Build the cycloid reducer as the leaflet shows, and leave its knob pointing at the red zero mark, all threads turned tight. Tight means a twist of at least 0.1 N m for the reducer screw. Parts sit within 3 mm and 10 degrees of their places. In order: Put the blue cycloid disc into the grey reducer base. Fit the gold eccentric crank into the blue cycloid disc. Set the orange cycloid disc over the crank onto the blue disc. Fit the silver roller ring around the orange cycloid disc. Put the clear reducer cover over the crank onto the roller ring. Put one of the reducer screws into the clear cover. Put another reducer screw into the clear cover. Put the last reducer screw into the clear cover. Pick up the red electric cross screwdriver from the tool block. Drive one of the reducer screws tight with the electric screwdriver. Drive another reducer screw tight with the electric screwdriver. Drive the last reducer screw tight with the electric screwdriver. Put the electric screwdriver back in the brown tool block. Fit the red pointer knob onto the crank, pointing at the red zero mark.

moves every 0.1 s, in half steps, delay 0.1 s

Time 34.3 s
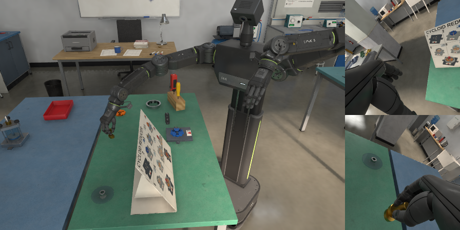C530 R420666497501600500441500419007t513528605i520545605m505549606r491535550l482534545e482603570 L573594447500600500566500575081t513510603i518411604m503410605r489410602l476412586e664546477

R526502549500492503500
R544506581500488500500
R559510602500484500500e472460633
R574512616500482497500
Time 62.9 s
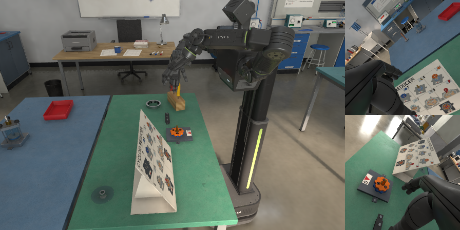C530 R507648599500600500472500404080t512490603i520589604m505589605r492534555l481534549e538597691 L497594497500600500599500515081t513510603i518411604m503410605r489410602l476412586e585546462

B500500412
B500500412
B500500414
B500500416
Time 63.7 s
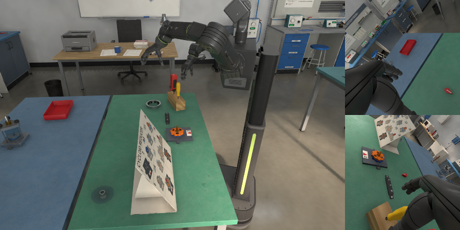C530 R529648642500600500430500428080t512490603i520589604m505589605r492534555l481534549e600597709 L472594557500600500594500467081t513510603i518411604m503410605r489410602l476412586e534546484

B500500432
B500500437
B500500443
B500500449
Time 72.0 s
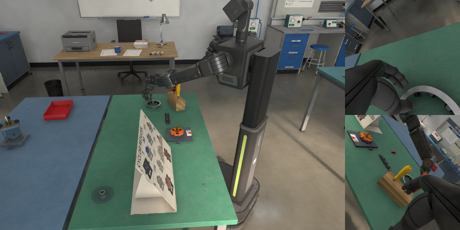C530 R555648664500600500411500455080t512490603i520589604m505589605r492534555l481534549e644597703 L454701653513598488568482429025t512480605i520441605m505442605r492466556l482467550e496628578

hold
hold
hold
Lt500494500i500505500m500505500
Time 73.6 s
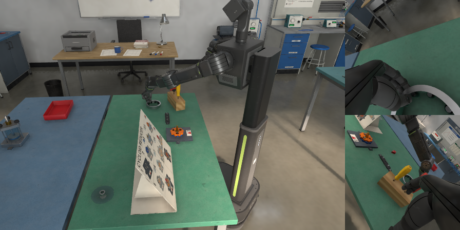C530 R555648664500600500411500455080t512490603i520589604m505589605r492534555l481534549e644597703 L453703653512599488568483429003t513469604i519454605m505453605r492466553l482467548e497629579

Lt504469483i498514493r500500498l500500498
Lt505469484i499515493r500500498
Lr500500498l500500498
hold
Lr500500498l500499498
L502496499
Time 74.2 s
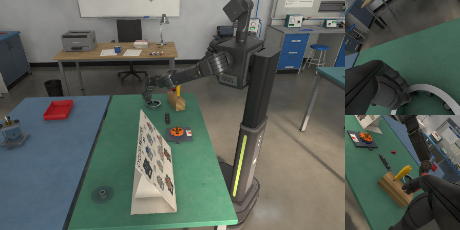C530 R555648664500600500411500455080t512490603i520589604m505589605r492534555l481534549e644597703 L453703653512599488568483429003t512469604i518453605m503454605r492466550l482467545e497629579

L502484496498502501500
L505472490r500499498l500499498
L513456475500504500500
L523446456500506500500e453476421
L535438430500510497500
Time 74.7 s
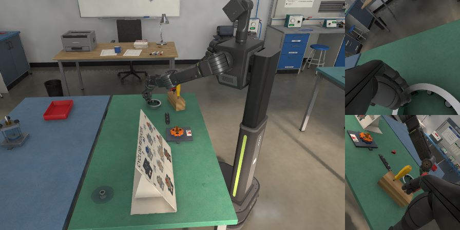C530 R555648664500600500411500455080t512490603i520589604m505589605r492534555l481534549e644597703 L454699652511599488567483428003t513469604i518453605m503454605r492466548l482465543e493627572

L547434407499512498500t502469483r499499499
L556436391499514498500
L561440384499516498500
L564448378499516496500
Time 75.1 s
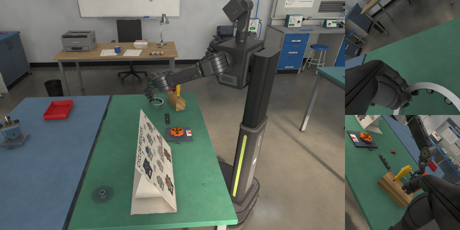C530 R555648664500600500411500455080t512490603i520589604m505589605r492534555l481534549e644597703 L461689638509599487563484424003t513469604i518453605m503454605r491465547l482465543e486622551

L564456376499516496500e494466371
L566462374497516497500e504464373
L566466374497516497500e512460376
L566470374497516497500t501469484r500499500e520460380
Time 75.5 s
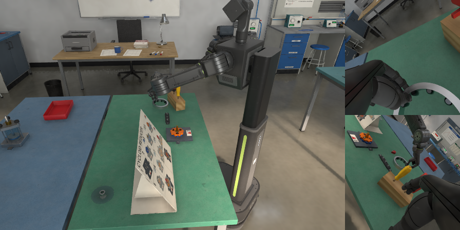C530 R555648664500600500411500455080t512490603i520589604m505589605r492534555l481534549e644597703 L471683618508599487556484418003t513469604i518453605m503454605r491465547l482465543e486617529

L566474374497516497500e529458380
L567480373497516497500e537456384
L567484373497516497500e545450384
L567488373497516497500
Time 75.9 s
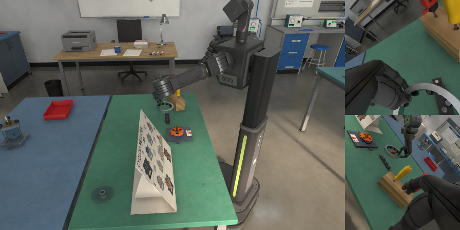C530 R555648664500600500411500455080t512490603i520589604m505589605r492534555l481534549e644597703 L480679601507599486549484415003t512469604i518453605m503454605r491464547l482465543e490612514

L567490373497516497500
L569496372499516498500t500469484
L567502373499516498500
L566510380499516498500
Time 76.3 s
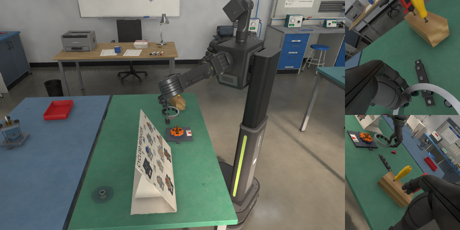C530 R555648664500600500411500455080t512490603i520589604m505589605r492534555l481534549e644597703 L492678579506599485541484410003t512469604i518453605m503454605r491464547l482465543e502601493

L559518391497514497500
L546528418497510497500
L531534444499506498500
L518528472499504498500
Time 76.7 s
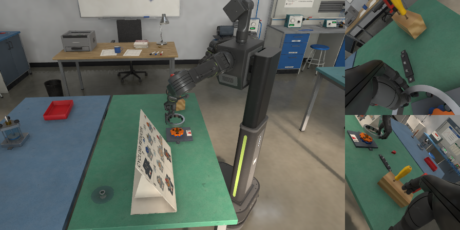C530 R555648663500600500411500455080t512490603i520589604m505589605r492534555l481534549e644597703 L500682562505599484534483407003t511469604i518454605m503454605r491464547l482465543e511593485

hold
hold
L503498497
hold
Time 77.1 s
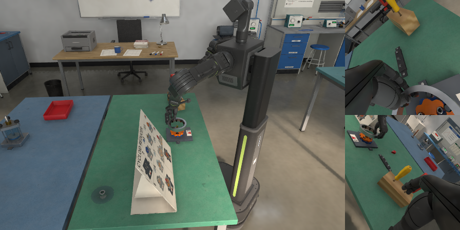C530 R555648664500600500411500455080t512490603i520589604m505589605r492534555l481534549e644597703 L501685560506599484533483407003t511469604i518454605m503454605r491464547l482465543e511593485

hold
L500516503489498499500
L500536506479496500500
L500550506479496500500
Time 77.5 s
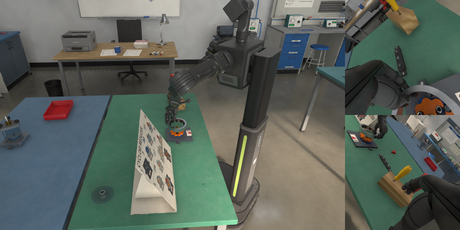C530 R555648663500600500411500455080t512490603i520589604m505589605r492534555l481534549e644597703 L501686560506598482533481408003t511469604i518454605m503454605r491464547l482465543e511594485

L501550504
L501542502
L504532499
L503526497
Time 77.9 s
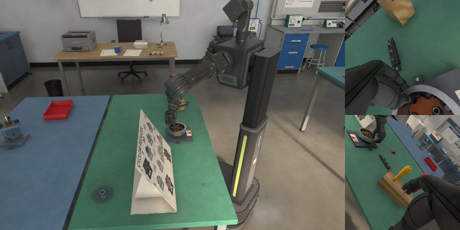C530 R555648664500600500411500455080t512490603i520589604m505589605r492534555l481534549e644597703 L501694560507596475535474410003t511469604i518454605m503454605r491464547l482465543e505601490

L504524499
L503524500
L502522499
L502514499
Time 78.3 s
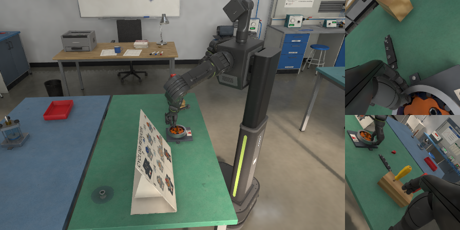C530 R555648664500600500411500455080t512490603i520589604m505589605r492534555l481534549e644597703 L501699560506596475534474410003t511469604i518454605m503454605r491464547l482465543e504603492

hold
hold
Lt501469483
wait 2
L502500499t499483494i500508497m501508496
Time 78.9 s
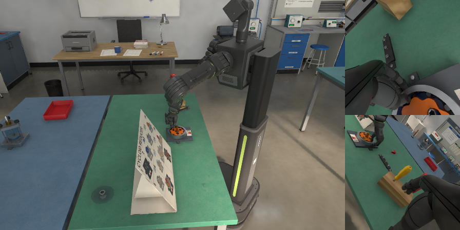C530 R555648664500600500411500455080t512490603i520589604m505589605r492534555l481534549e644597703 L501700560506597475535474410003t511469604i518454605m503454605r491464547l482465543e504604492

Lt500501500i500501500m500501500
Li500499500m500499500
Lt500501500i499498500m500498500
Lt500502500i499498500m500498500
Lt500503500i499497500m499497500
Lt500504500i500497500m499497500
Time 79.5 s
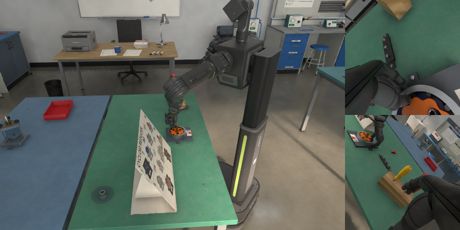C530 R555648664500600500411500455080t512490603i520589604m505589605r492534555l481534549e644597703 L501700560506596474534474410007t511471605i517451605m503451606r491464547l482465543e504604492

Lt499505500
Li500501500m500499500
Lt499506500
L504486499
L504462499t500506501
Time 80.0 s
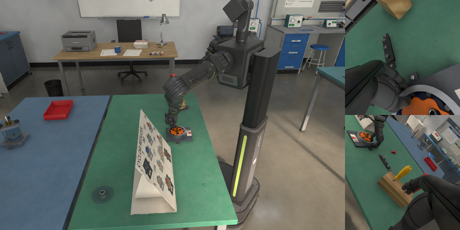C530 R555648664500600500411500455080t512490603i520589604m505589605r492534555l481534549e644597703 L501700560506596474534474410010t510472604i517450605m502449606r491464547l482465543e504604492

L502438499t500507501
L502424499
L495416510504500502500t501499501i501499500m501500500r500502502l500500502
L484410527510498502500t502496500i502498500m502500500r500502503l500501503
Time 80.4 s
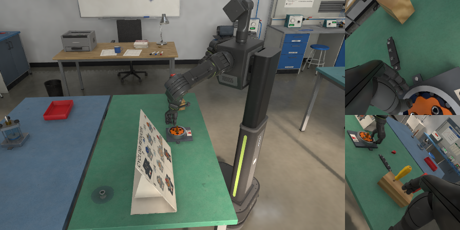C530 R555648663500600500411500455080t512490603i520589604m505589605r492534555l481534549e644597703 L501692560506596474535474410016t510478604i517450605m502449606r491464547l482465543e506600490

L468410552515498503500r500501505l501502505
L453418577518500503500t502497500i502499500m502500500r500501504l500501503
L440428596521500506500l500500503
L434442610522500507500r500500502l500500502
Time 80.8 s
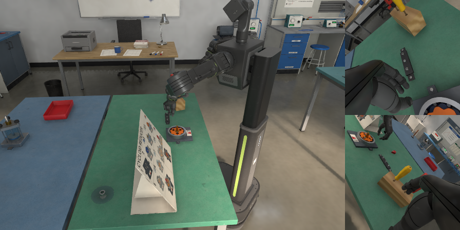C530 R555648664500600500411500455080t512490603i520589604m505589605r492534555l481534549e644597703 L496677569505598482535481408013t512474604i519449605m504449606r491466552l482467547e506597489

L431450613522498507500r500500502
L432456611522498504500e449532560
L440460599520500504500r500500502l501500501
L452466579517500504500
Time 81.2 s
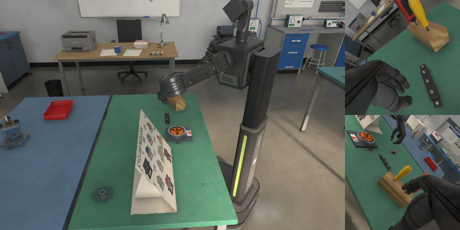C530 R555648664500600500411500455080t512490603i520589604m505589605r492534555l481534549e644597703 L484669587502600493536493407012t513473605i520449605m505449606r491466554l482467549e498602498

L468474554512500505500
hold
hold
hold
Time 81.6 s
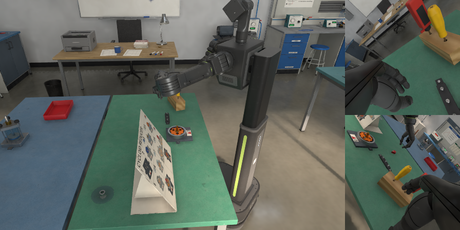C530 R555648664500600500411500455080t512490603i520589604m505589605r492534555l481534549e644597703 L479665596500600500536499407012t513473605i520449605m505449606r491466556l482467550e495604502

L500498500
hold
hold
B498501499
B494504499
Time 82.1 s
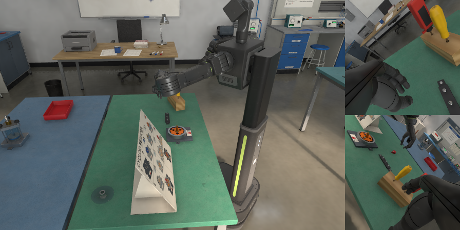C530 R555648664500600500411500455080t512490603i520589604m505589605r492534555l481534549e644597702 L479665596500600500536500407012t513473605i520449605m505449606r491466556l482467550e495604502

B489507498
B484510497
B480513496
B476516496
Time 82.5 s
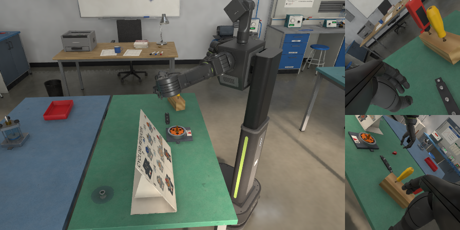C530 R558648658500600500410500456080t512490603i520589604m505589605r492534555l481534549e647597695 L481665592500600500536500407012t513473605i520449605m505449606r491466556l482467550e497604496

B471518495
B467521494
B463524493
B460526492
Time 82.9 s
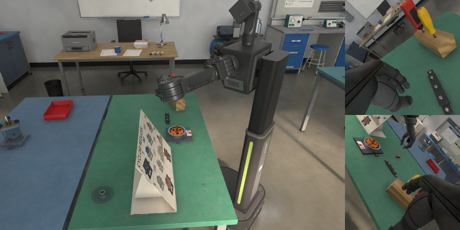C530 R563648645500600500410500457080t512490603i520589604m505589605r492534555l481534549e654597679 L486665580500600500534500406012t513473605i520449605m505449606r491466556l482467550e501604482

B456528491
B453530491
L502500499 B450533491
B447535490
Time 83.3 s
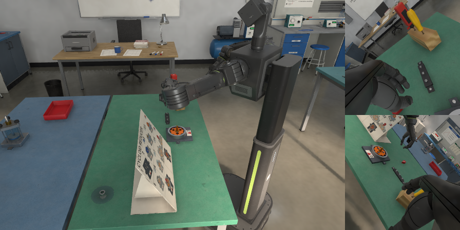C530 R571648628500600500409500459080t512490603i520589604m505589605r492534555l481534549e662597663 L492665564500600500532500405012t513473605i520449605m505449606r491466556l482467550e504604469

B444536489
B442537489
B440539489
B439540488
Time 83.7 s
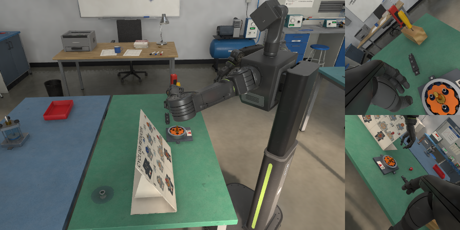C530 R583648599500600500407500463080t512490603i520589604m505589605r492534555l481534549e676597627 L501665538500600500529500404012t513473605i520449605m505449606r491466556l482467550e511604439

B437541488
B436541488
B435542488
B435542487
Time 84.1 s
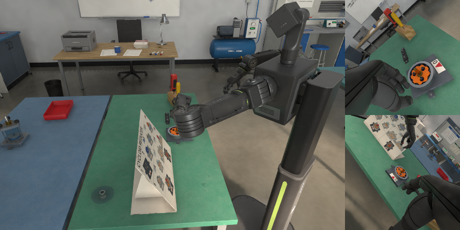C530 R593648570500600500406500466080t512490603i520589604m505589605r492534555l481534549e687597594 L510665512500600500526500403012t513473605i520449605m505449606r491466556l482467550e516604413

B435543487
B435542488
B436542488
B437541488
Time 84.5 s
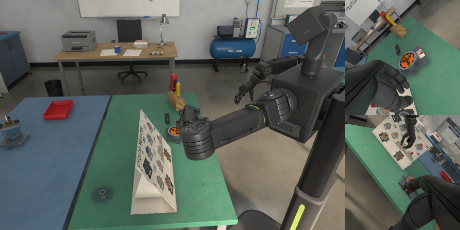C530 R603648539500600500405500469080t512490603i520589604m505589605r492534555l481534549e698597560 L517665484500600500522500402012t513473605i520449605m505449606r491466556l482467550e520604385

B438541488
B439539489
B441538489
B444537489
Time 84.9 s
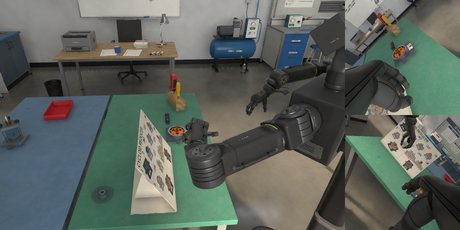C530 R610648513500600500404500472080t512490603i520589604m505589605r492534555l481534549e704597536 L523665461500600500519500402012t513473605i520449605m505449606r491466556l482467550e522604365

B446535489
B449533490
B451531491
B455529492
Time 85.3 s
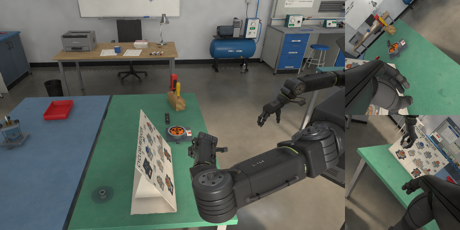C530 R617648485500600500403500475080t512490603i520589604m505589605r492534555l481534549e713597501 L528665435500600500516500401012t513473605i520449605m505449606r491466556l482467550e525604337

B458527492
B462525493
B465522493
B470519494
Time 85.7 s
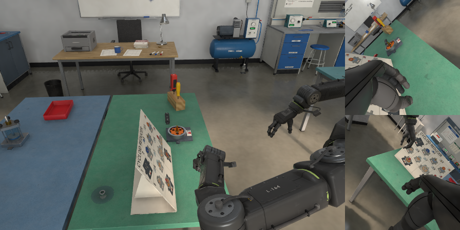C530 R621648465500600500403500478080t512490603i520589604m505589605r492534555l481534549e717597480 L532665417500600500514500401012t513473605i520449605m505449606r491466556l482467550e526604321

B474517495
B478514496
B483511497
B488508498
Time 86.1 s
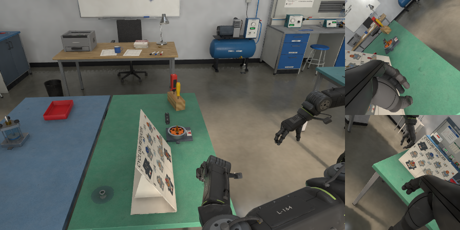C530 R624648453500600500402500479080t512490603i520589604m505589605r492534555l481534549e720597468 L533665407500600500512500401012t513473605i520449605m505449606r491466556l482467550e526604311

B492505499
B496503499
B500504499
B503510499
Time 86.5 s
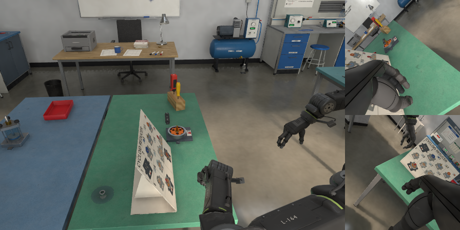C530 R624648449500600500402500479080t512490603i520589604m505589605r492534555l481534549e720597465 L534665404500600500512500401012t513473605i520449605m505449606r491466556l482467550e526604308

B504519499
B506528498
B508536498
B510544497
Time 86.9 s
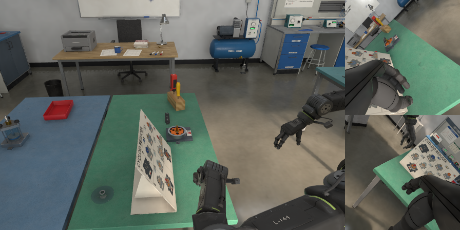C530 R619648447500600500402500480080t512490603i520589604m505589605r492534555l481534549e714597462 L528665402500600500511500401012t513473605i520449605m505449606r491466556l482467550e519604306

B511550497
B512555496
B513560496
B515564495
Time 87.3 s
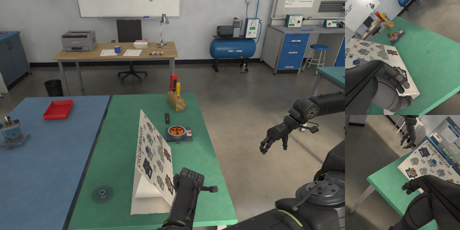C530 R598648438500600500402500481080t512490603i520589604m505589605r492534555l481534549e691597450 L506665393500600500510500401012t513473605i520449605m505449606r491466556l482467550e494604296

B515567495
B515569496
B515569496
B516568495
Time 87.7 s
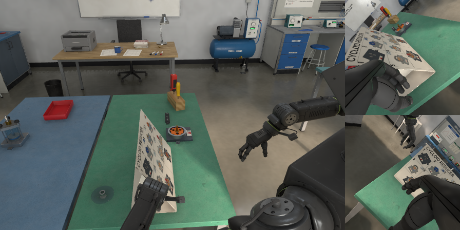C530 R572648426500600500402500482080t512490603i520589604m505589605r492534555l481534549e665597437 L480665383500600500509500400012t513473605i520449605m505449606r491466556l482467550e467604287

B515567495
B515564496
B514560496
B512555496
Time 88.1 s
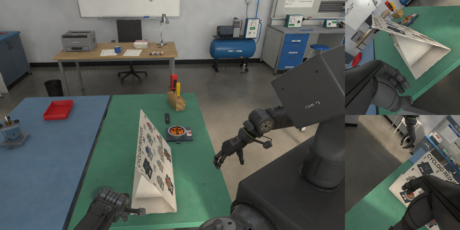C530 R547648416500600500401500483080t512490603i520589604m505589605r492534555l481534549e641597426 L455665374500600500508500400012t513473605i520449605m505449606r491466556l482467550e440604278

B511550497
B510543497
B508536497
B506528498
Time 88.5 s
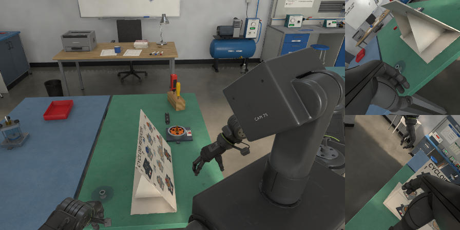C530 R529648408500600500401500484080t512490603i520589604m505589605r492534555l481534549e625597418 L436665367500600500507500400012t513473605i520449605m505449606r491466556l482467550e422604272

B504520499
B502511500
hold
hold
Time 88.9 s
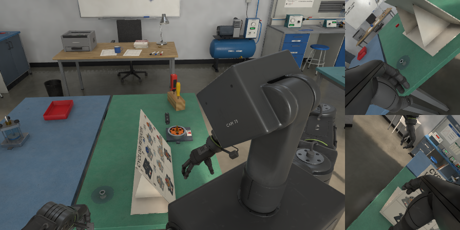C530 R522648406500600500401500485080t512490603i520589604m505589605r492534555l481534549e620597416 L429665365500600500506500400012t513473605i520449605m505449606r491466556l482467550e417604270

hold
hold
hold
hold
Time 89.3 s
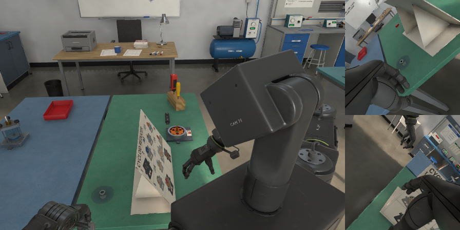C530 R523648406500600500401500485080t512490603i520589604m505589605r492534555l481534549e619597416 L430665365500600500506500400012t513473605i520449605m505449606r491466556l482467550e417604270

hold
hold
L499506520500494500500t500502500i500498500m500498500
L491514542500490500500t500507500i500492500m500492500
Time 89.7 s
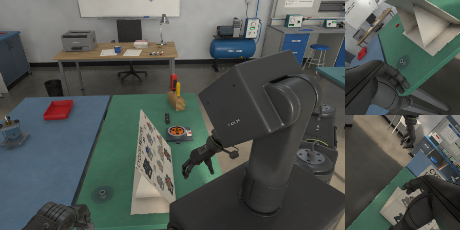C530 R523648406500600500401500485080t512490603i520589604m505589605r492534555l481534549e619597416 L430665365500600500506500400012t513473605i520449605m505449606r491466556l482467550e417604270

L483524573500484500500t500513500i500487500m500487500
L478528593500478500500t500513500i500487500m500487500
L475530612501474502500
L474530620501472502500
